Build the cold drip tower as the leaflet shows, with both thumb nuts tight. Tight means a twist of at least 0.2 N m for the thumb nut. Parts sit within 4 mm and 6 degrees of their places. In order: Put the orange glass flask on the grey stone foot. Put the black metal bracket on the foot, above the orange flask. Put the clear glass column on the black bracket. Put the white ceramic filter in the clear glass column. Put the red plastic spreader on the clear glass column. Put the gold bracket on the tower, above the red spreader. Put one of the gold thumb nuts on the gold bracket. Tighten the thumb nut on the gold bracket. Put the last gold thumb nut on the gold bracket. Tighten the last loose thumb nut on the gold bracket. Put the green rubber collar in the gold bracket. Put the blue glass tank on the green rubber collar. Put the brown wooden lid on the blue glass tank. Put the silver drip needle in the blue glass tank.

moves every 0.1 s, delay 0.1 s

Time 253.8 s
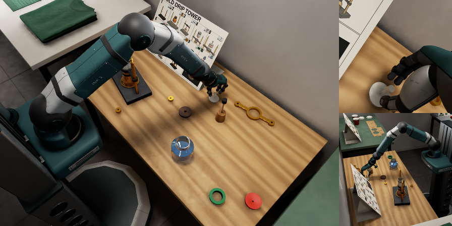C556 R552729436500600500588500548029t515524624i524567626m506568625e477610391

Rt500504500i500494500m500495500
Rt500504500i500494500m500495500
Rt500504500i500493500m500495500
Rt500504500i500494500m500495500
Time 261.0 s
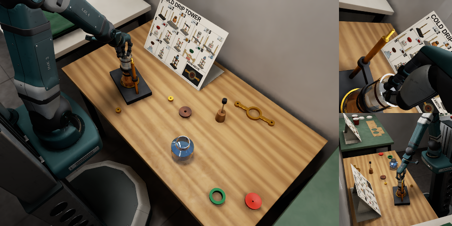C556 R451692458499600500539500592005t515532624i523547625m505558625e422572377

Ri500502500
Rm500502500
hold
Rm500502501
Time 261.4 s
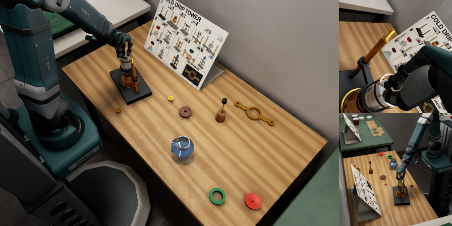C556 R451692458499600500539500592007t515532624i522548625m505559625e422572377

hold
hold
R500490500
R503478500500501500500
R515471497500504500500t500502500i501508501m500499500
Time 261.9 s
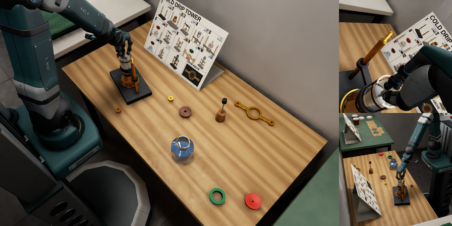C556 R451689458499600500539500592007t515532624i522547624m505560625e421571376

R530472494500508500500t500503500i501514502m501499500
R542481491500511500500i501512501
R549490486500512500500i501509500
R549499477500513499500t500500501i501503499
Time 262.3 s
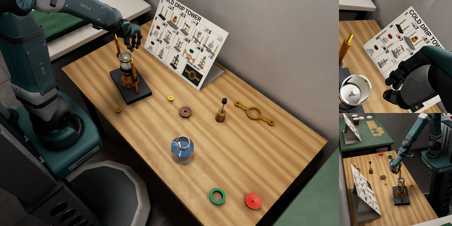C556 R465679455499600500551500586010t515534624i523557626m506559625e420570369

R546505469500513499500
R541510462500514500500
R538514458499514500500
R536515456499513499500
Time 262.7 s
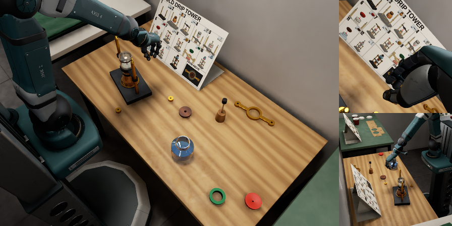C556 R483681442499600501567500574011t515534625i524559625m506559625e423570368

R534516454499513499500
R534515454500514499500
R534515455500514499500
R534516454499514500500
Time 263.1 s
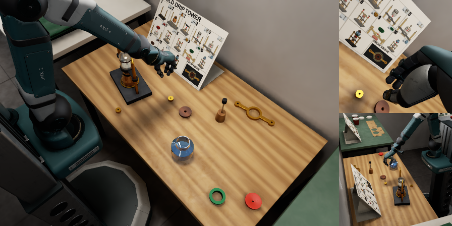C556 R496687424499600501581500559011t515534625i524559625m506559625e427570367

R533516454499514500500
R534515454500514499500
R534516454500514499500
R533516453499513500500
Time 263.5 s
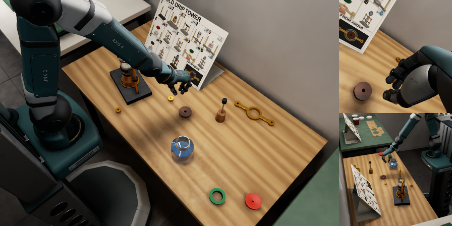C556 R510694406499600501591500541011t515534625i524559625m506559625e435572367

R533515454499513500500
R532515454499512499500
R532516454499512499500
R532516454500512499500
